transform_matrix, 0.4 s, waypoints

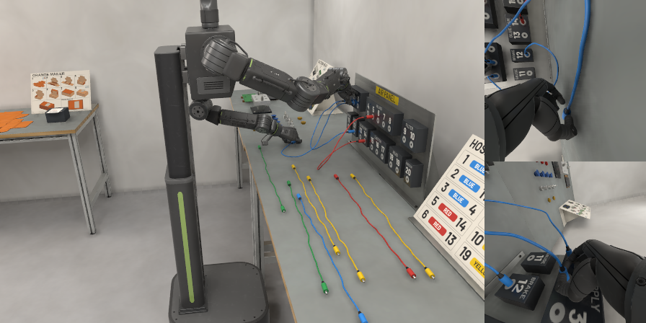R 633 141 212, 59 3 -81, 4 100 6, 3, tips 15 27 91, 16 48 93, 6 38 52, -8 36 47, -18 35 43. L 414 269 3, 41 61 -68, -86 50 -7, 14, tips 13 -21 91, 14 -58 91, 6 -37 60, -8 -34 53, -18 -34 48. Base. Camera 23 -1561 687, 7 92 -38, 99 -10 -5
right matrix: -0.809 0.038 0.586 0.633 0.068 0.997 0.029 0.141 -0.583 0.064 -0.810 0.212; gripper: 0.003; thumb: 0.015 0.027 0.091; index: 0.016 0.048 0.093; middle: 0.006 0.038 0.052; ring: -0.008 0.036 0.047; little: -0.018 0.035 0.043
left matrix: -0.303 -0.861 0.407 0.414 -0.613 0.504 0.609 0.269 -0.729 -0.065 -0.681 0.003; gripper: 0.014; thumb: 0.013 -0.021 0.091; index: 0.014 -0.058 0.091; middle: 0.006 -0.037 0.060; ring: -0.008 -0.034 0.053; little: -0.018 -0.034 0.048
base: 0.000 0.000 0.000

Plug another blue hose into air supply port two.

right matrix: -0.810 0.040 0.585 0.633 0.070 0.997 0.028 0.140 -0.582 0.063 -0.811 0.212; gripper: 0.000; thumb: 0.018 0.048 0.077; index: 0.020 0.028 0.077; middle: 0.006 0.038 0.053; little: -0.018 0.034 0.043
left matrix: -0.303 -0.861 0.407 0.414 -0.613 0.504 0.609 0.269 -0.730 -0.065 -0.681 0.048; gripper: 0.013; thumb: 0.014 -0.021 0.091; middle: 0.006 -0.037 0.062; ring: -0.008 -0.034 0.056; little: -0.018 -0.033 0.050
